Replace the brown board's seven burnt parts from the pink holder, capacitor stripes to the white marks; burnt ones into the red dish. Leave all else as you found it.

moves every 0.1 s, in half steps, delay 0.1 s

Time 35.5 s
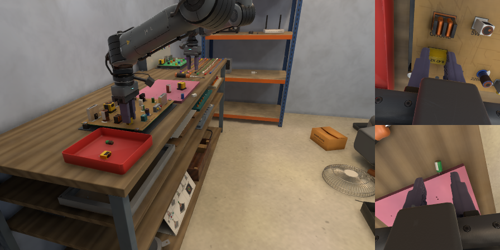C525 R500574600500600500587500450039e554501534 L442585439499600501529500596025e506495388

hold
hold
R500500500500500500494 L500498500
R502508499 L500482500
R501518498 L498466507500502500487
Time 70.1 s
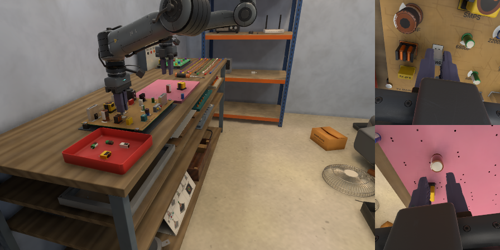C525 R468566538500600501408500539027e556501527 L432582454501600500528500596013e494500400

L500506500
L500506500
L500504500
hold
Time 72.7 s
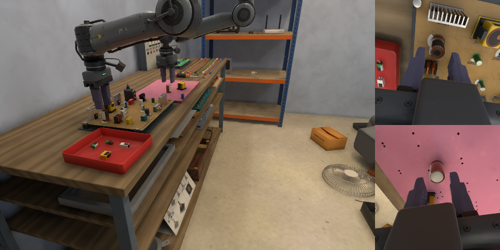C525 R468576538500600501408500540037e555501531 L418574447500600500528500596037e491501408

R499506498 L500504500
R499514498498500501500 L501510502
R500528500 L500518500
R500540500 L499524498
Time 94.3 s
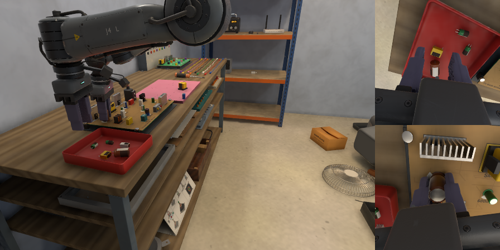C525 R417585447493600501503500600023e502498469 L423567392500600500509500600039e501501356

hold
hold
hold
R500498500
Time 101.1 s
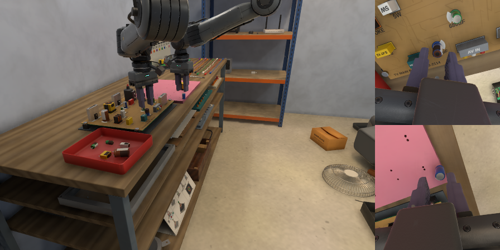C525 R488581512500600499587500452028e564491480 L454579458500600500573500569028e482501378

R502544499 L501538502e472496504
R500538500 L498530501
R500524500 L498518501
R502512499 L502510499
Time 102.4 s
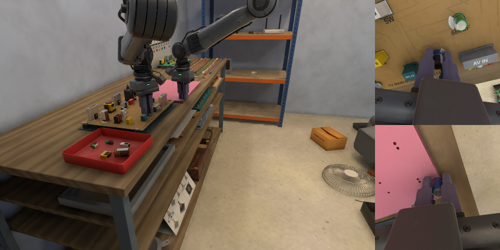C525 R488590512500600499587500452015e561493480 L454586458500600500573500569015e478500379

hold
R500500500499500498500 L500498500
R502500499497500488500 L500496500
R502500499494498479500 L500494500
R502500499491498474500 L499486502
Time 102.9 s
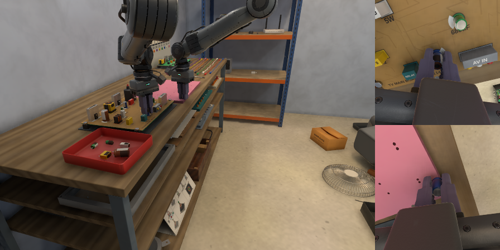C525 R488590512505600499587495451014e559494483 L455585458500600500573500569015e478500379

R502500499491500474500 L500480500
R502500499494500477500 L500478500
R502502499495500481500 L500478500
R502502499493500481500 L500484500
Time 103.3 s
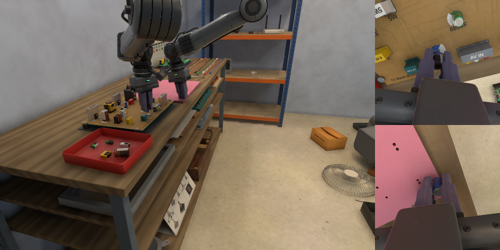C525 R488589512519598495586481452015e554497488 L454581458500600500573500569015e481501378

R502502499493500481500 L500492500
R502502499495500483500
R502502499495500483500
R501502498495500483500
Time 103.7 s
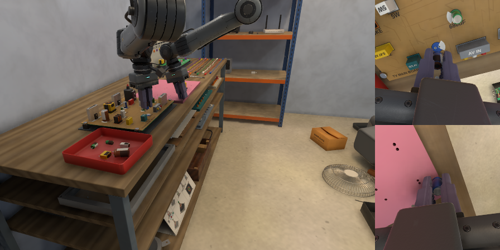C525 R488589512527596493584473453015e550498490 L455579458500600500573500569015e481501378

R501502498495500483500
R501502498495500483500
R501502498495502483500
R499502498495502483500
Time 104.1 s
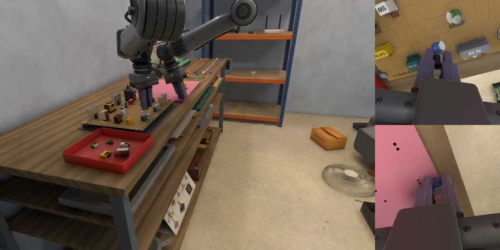C525 R488589512534594490582466454015e547499493 L455580458500600500573500569015e481501378

R499502498495502483500
R501502498495500483500
R501502498497500480500
R501502498497502480500
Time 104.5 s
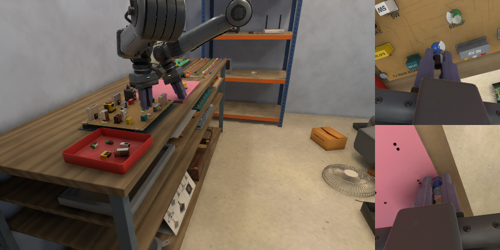C525 R487588513541591488579459455015e542500495 L455580458500600500573500569015e481501378

R501502498495502483500
R501502498495502483500
R499502498497502482500
R499502498497502482500
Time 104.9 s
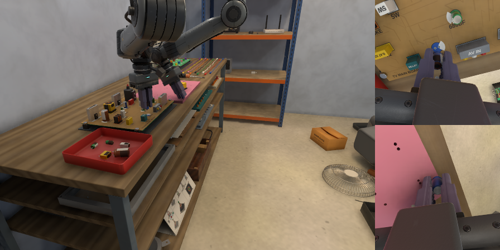C525 R487588513548587486576451456015e538501497 L455580458500600500573500569015e481501378

R501502498498502484500
R501502498498502486500
R501502498498502484500
R501502498496502487500
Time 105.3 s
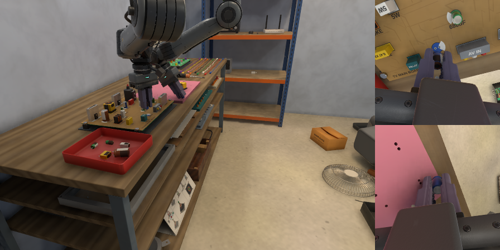C525 R487588513554583485571445457014e534502498 L455579458500600500573500569015e481501378

R501502498497500488500
R501502498499500490500
R501502498500502492500
hold
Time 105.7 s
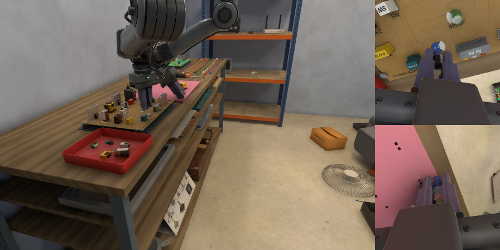C525 R487587513558580484569441458014e531502499 L455579458500600500573500569015e481501378

hold
R499502498498502484500
R498502499493502475500
R496500499491502469500
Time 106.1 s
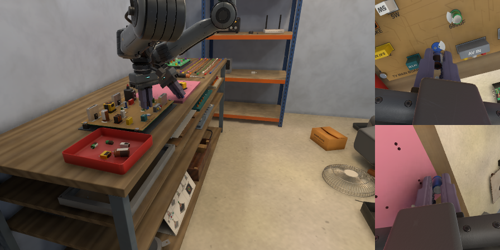C525 R486587513563576482565436459014e526502501 L455579458500600500573500569015e481501378

R494500500495502466500
R494500500497502474500
R498502499498502486500 L498498499
R505502496503500503500
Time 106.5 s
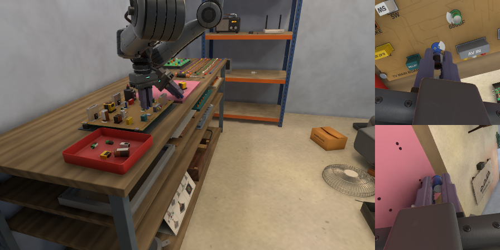C525 R485586513574564479554425462015e516501504 L454579458500600500573500569015e481501378

R509500495508500521500
R510496493510502528500
R507494494509500531500
R505494496509500533500
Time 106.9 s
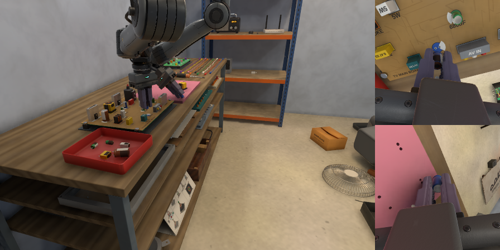C525 R486586513562577483566438458014e531502500 L455579458500600500573500569015e482501378

R506496498509500533500
R506492498507500533500
R503492497507500533500
R505494496509500533500
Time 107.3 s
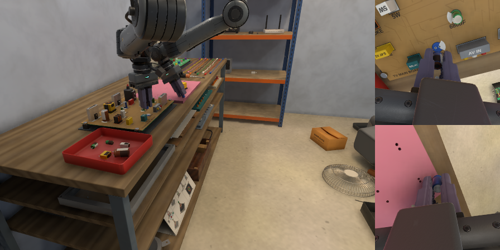C525 R487585513539591489579460454014e547500494 L454579458500600500573500569015e481501378

R505496496509500533500
R507498496509500533500
R505498496509500533500
R506496498506500529500
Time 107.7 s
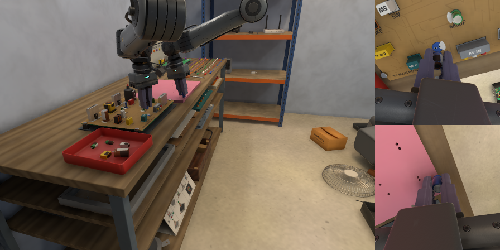C525 R489585512515599497587486452014e560494484 L454579458500600500573500569015e481501378

R504496499505500524500e529476455
R501492498504500513500
R500486500
R498486501
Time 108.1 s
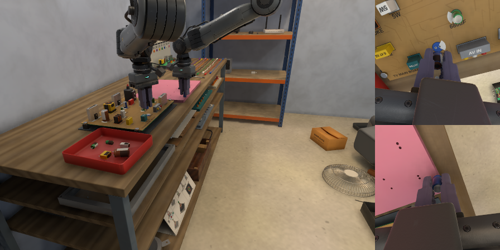C525 R490584512500600500588500452014e565491479 L455579458500600500573500569015e481500378

R500486500
hold
R500496500
hold
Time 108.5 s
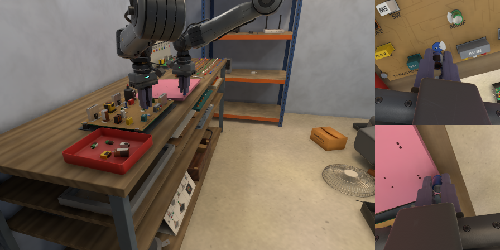C525 R490582512500600500588500452014e565491479 L454579458500600500573500569015e481501378

hold
hold
R500500500
R500504500
R500510500
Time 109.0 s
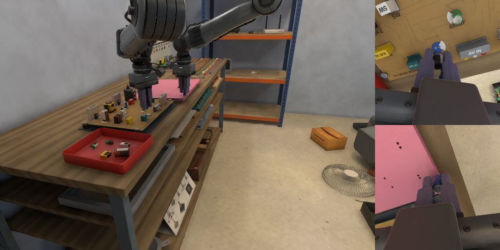C525 R489583512500600500588500452014e565491479 L454579458500600500573500569015e481501378

R500512500
R499510498
R498508501500500500514
R498504501
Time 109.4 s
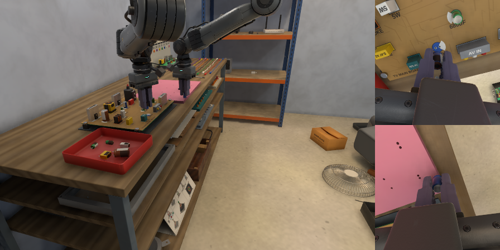C525 R490586512500600500588500452014e564491479 L454579458500600500573500569015e481500378

hold
hold
hold
hold
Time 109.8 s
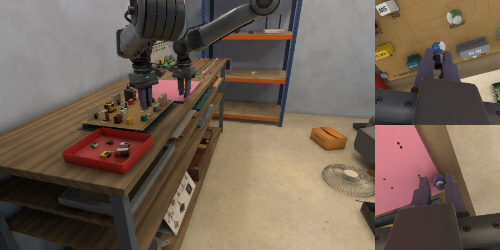C525 R489586512500600500588500452028e564491478 L454579458500600500573500569015e481500378

hold
R502496499
R500490500
R498478501
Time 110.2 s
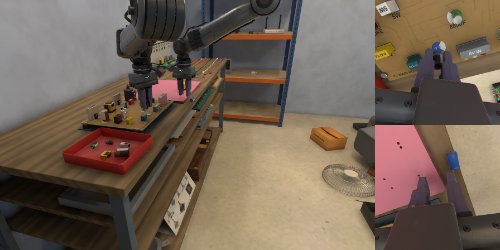C525 R489585512500600500588500452028e564491478 L454579458500600500573500569015e481500378

R496470501
R495474504
R495482504
R496490501
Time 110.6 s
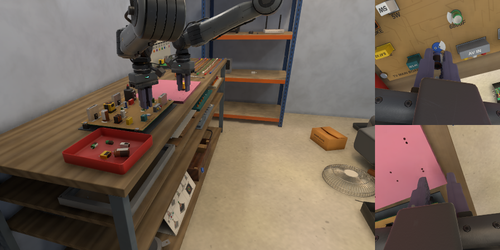C525 R488579512500600500588500452028e565491479 L454579458500600500573500569015e481501378

hold
R500500500
hold
hold
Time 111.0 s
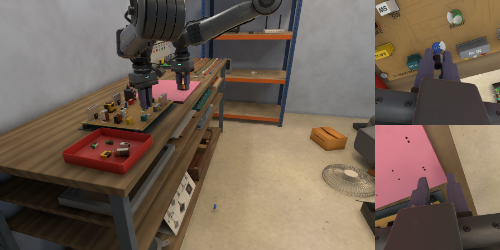C525 R488579512500600500588500452028e565491479 L454579458500600500573500569015e481500378

hold
hold
hold
hold
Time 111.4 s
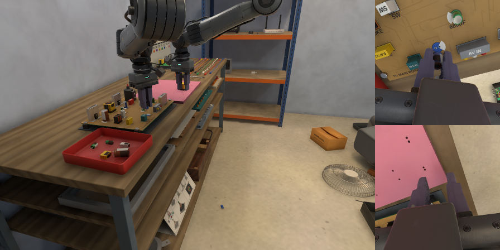C525 R488579512500600500588500452028e565491479 L454579458500600500573500569015e481500378

R502500499
hold
hold
hold
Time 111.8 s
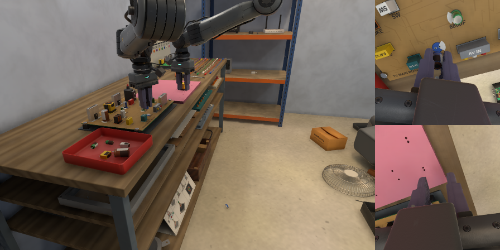C525 R488579512500600500588500452028e565491479 L454579458500600500573500569015e481500378

hold
hold
hold
hold
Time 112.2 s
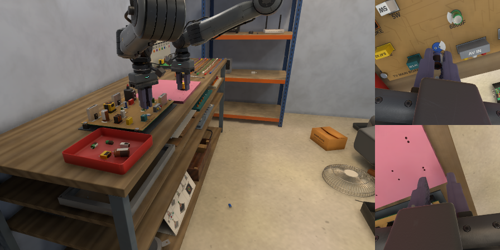C525 R488579512500600500588500452028e565491479 L454579458500600500573500569015e481500378

hold
hold
hold
hold
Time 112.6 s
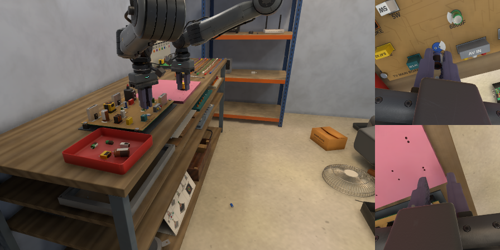C525 R488579512500600500588500452028e565491479 L454579458500600500573500569015e481500378

hold
hold
hold
R501486502500488500500 L501488487
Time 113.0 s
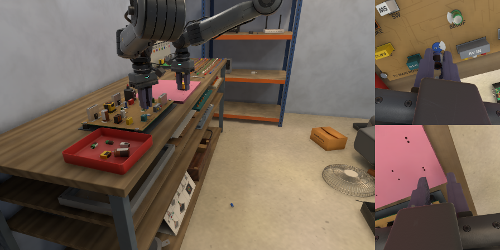C525 R488579512500600500588500452028e565491479 L454579458500600500573500569015e481500378

R503472503499472498512 L498474469
R507480504496450495500 L498476440
R514494504493430491500 L495486414
R521500502490424488500 L492494398
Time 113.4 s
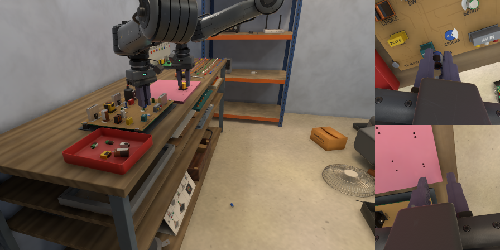C525 R490575513504600498599496487036e567490482 L454575445500600501573500569015e489501369

R528500503489422484500 L492498396
R532500502484422481500 L492502398500498500500
R534498501480422479500 L493508400e516480429
R531498500476424482500 L492526398
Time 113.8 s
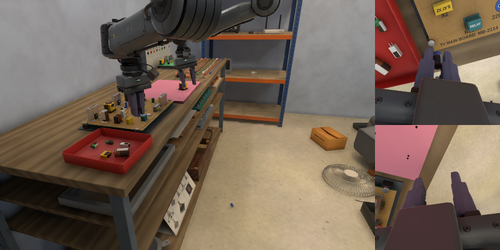C525 R497575514520598494587485547040e564492484 L453575422500600501572500569015e496497353

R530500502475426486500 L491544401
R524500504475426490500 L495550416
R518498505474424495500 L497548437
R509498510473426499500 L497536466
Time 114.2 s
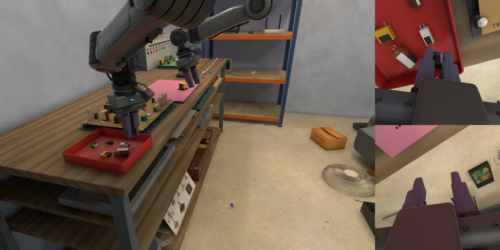C525 R502574514532594491545493589040e559494482 L452585404500600500572500569015e492491338

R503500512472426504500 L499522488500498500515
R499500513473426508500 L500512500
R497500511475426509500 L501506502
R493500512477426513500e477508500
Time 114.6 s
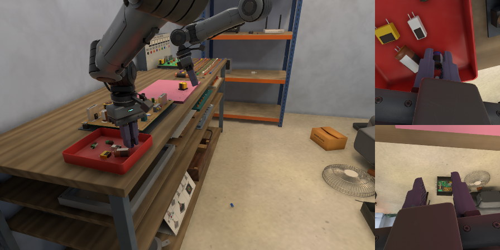C525 R502575517533594491489513598040e554496481 L451589402500600501572500570027e491490337

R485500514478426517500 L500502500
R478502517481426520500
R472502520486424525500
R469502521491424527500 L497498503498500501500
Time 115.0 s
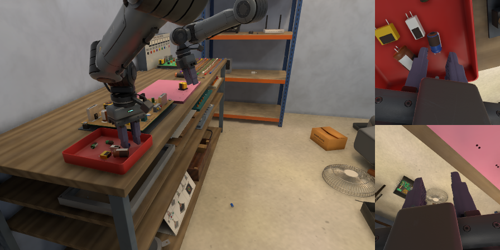C525 R498575521523597494434520572040e552497485 L451589402500600500572500570030e491490338

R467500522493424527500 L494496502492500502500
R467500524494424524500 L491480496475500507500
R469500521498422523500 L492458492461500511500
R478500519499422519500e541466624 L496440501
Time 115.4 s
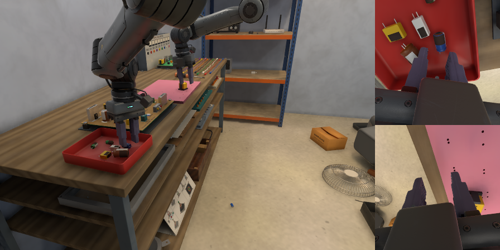C525 R490575525506600499402506521040e562494509 L449584401495599484571515569030e490492341

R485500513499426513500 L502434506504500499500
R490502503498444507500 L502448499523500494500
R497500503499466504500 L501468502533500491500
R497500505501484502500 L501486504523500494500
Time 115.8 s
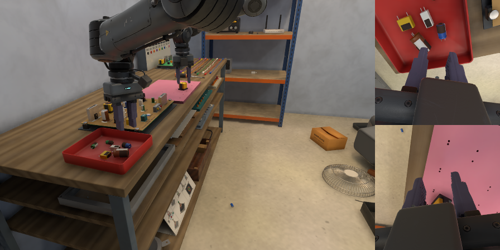C525 R488575527500600500403500477040e564489525 L450573403499600497572503570030e506494346

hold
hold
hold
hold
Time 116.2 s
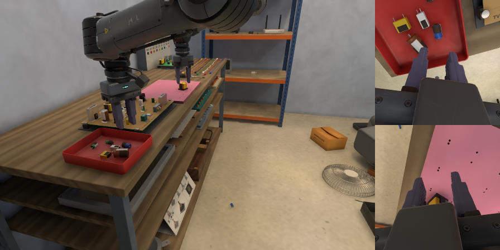C525 R488575527500600500403500475040e564488526 L450572403500600500572500570030e507494347

B495497500
B485492500
B475486501
B466481501
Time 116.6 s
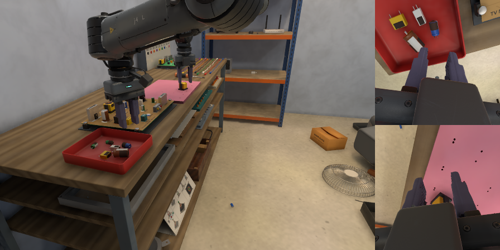C525 R494575529500600500403500475040e571489527 L456572404500600500572500570030e514494349

B458477501
B452473501
B448471501
L502500501 B445469501
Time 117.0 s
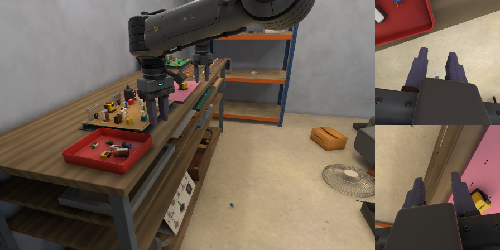C525 R517575534500600500403500475040e593489533 L480573409500600500571500570030e538494354

B444469501
B446470501
B450472501
B455475501
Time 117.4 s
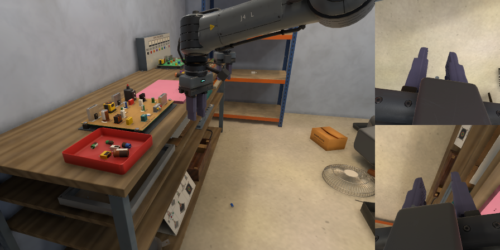C525 R544575541500600500403500475040e620488540 L507573416500600500571500570030e565494361

B462479501
B470483501
B479488501
R496498499 B489494500
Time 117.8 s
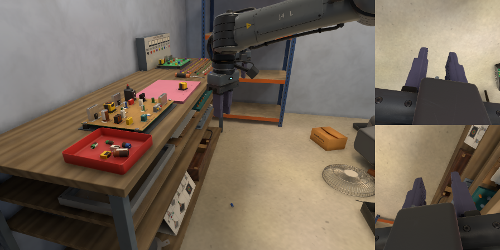C525 R560575545500600500403500475040e636488544 L523573420500600500571500571030e581494364

hold
hold
hold
hold
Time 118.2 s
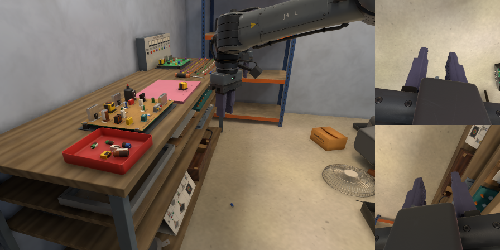C525 R560575545500600500403500475040e636488544 L523572419500600500571500571030e581494364

hold
hold
hold
R500502500 L500502500
R500508500e500508500 L500508500e500508500
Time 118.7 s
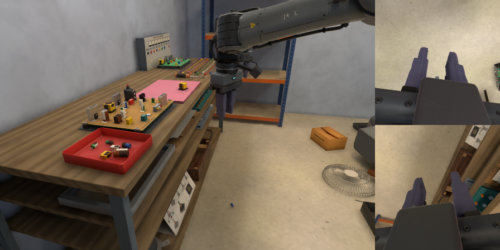C525 R560575545500600500403500475040e636488544 L523572420500600500571500571030e581494364

R500516500e500516500 L500516500e501518502
R500522500e500526500 L500522500e502526501
R500530500e500532500 L500530500e502532501
R500538500e500538500 L500538500e500538500
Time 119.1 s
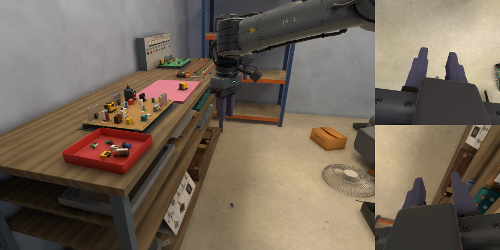C525 R560579545500600500403500475040e636494544 L523577420500600500571500571030e581499364

R500544500e501540502 L500544500e496540495
R500550500e501540504 L500550500e491538490
R500548500e501540502 L500548500e493538491
R501544502e501540502 L500544500e497538497
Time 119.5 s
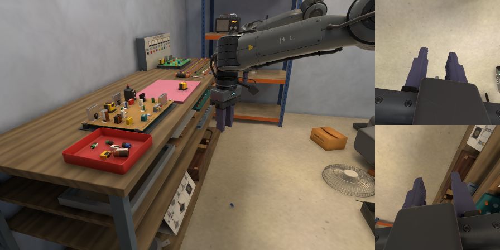C525 R560590545500600500403500475040e636503544 L523587420500600500571500571030e580508363

R501542502e501538502 L500542500e499540498
R500538500e500540500 L500538500e502540501
R499536498e501540498 L500538500e502540501
R500540500e500540500 L500540500e500540500
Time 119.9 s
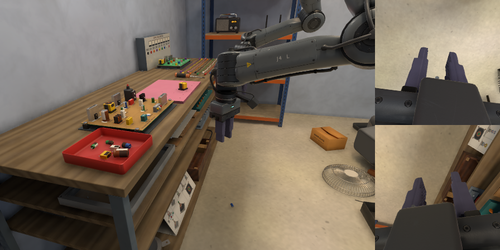C525 R560599545500600500403500475040e636512544 L523596420500600500571500571030e580517363

R500540500e500540500 L500538500e500540500
R500536500e500540500 L500536500e502540501
R500538500e500540500 L500540500e500540500
R502540501e500540500 L500540500e500540500
